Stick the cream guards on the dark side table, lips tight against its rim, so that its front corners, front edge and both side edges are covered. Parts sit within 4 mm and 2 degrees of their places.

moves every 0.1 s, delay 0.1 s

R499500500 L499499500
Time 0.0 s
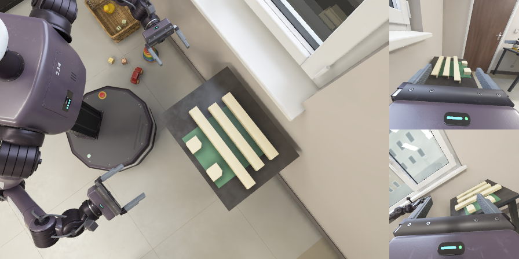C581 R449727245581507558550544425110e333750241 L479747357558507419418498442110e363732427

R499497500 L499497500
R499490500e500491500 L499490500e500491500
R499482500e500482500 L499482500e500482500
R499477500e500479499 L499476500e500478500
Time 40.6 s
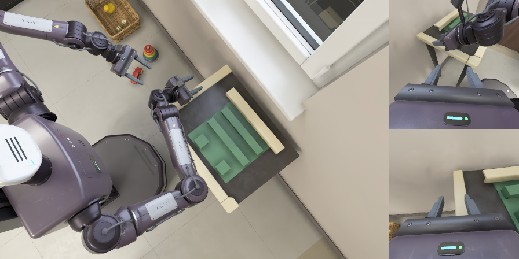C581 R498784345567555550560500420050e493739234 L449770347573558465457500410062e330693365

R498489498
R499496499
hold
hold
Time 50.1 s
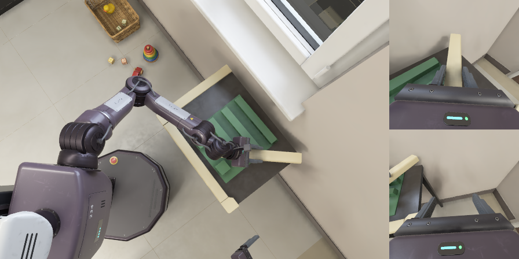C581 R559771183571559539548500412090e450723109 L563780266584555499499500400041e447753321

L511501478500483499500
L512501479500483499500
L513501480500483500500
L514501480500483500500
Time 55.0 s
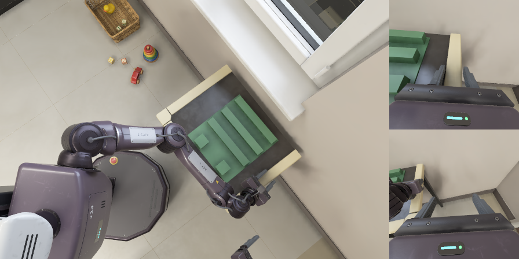C581 R559771183571559539548500412090e450723109 L574797248567555550560500420050e474749282

L499498500
L499494500
L501490498
L505493493
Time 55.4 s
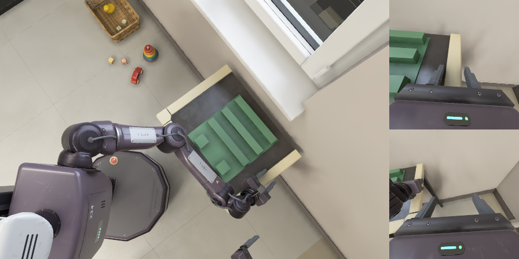C581 R559771183571559539548500412090e450723109 L574796248567555550560500420050e475748282

L508498489
L506501492
L502502497
L499504500
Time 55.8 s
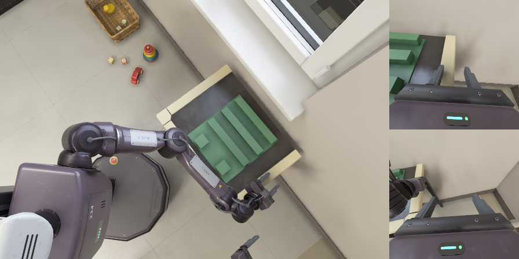C581 R559771182571559539548500412090e450723109 L577795244567555550560501420050e476747276

L499504500500500500500
L499504501
L499505502
L499506502
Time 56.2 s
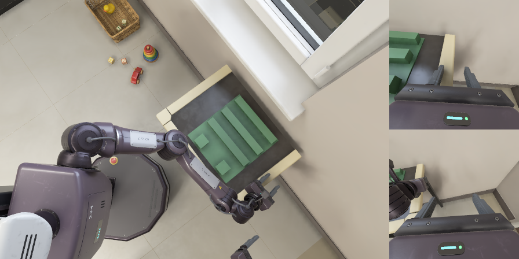C581 R559770182571558539548500412090e450723109 L577796243567554550560501420050e476747275

hold
hold
L497497502499500501540
L495488500
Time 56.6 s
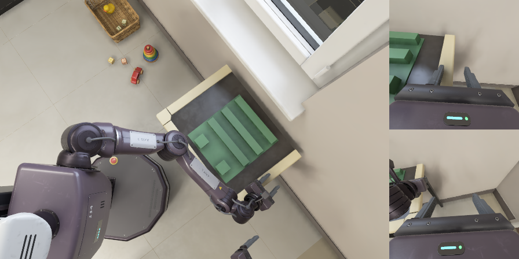C581 R559771182571559539548500412090e450723109 L577796243567554551560502420050e476747276

L490474495
L483466489
L481464487
L483466488
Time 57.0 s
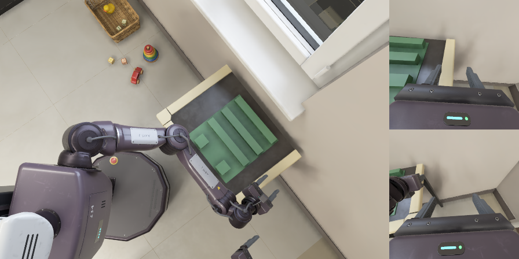C581 R559770183571559539548500412090e449723109 L571783239567555550559501420076e477744281

L487474491
L491483494
L495492498
hold
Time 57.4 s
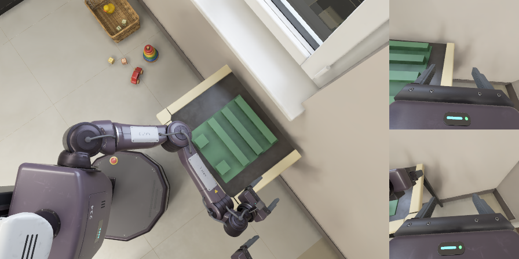C581 R559770182571559539548500412090e450723109 L567775236567555550560501420090e479742282

L499499501
hold
hold
hold
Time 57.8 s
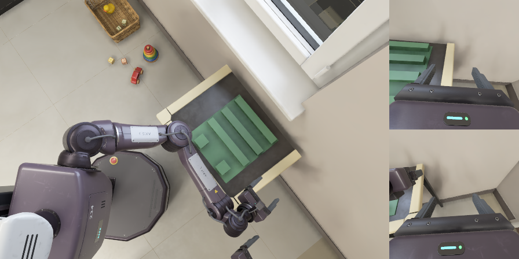C581 R559771183571559539548500412090e450723109 L567775236567555550560501420090e479742282

hold
hold
hold
hold
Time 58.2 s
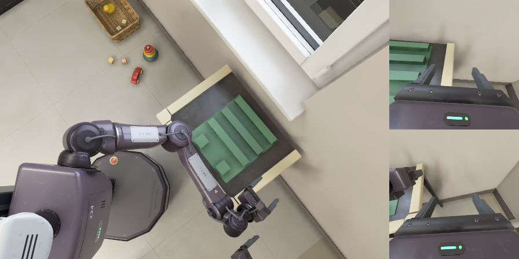C581 R559771183571559539548500412090e449723109 L567775236567555550560501420090e479742282

done
